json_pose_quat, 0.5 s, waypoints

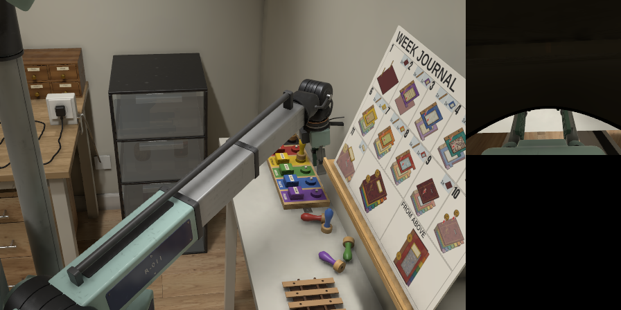R 495 730 969, 16 5 -99, 27 -96 0, 35. Base. Camera 402 -551 1788, -10 84 -53, 99 14 3
{"arm": {"position": [0.495, 0.730, 0.969], "rotation": [0.013, -0.987, -0.135, -0.080], "gripper": 0.035}, "base": [0.000, 0.000, 0.000]}

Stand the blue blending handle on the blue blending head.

{"arm": {"position": [0.527, 0.593, 0.949], "rotation": [0.013, -0.987, -0.135, -0.085]}}
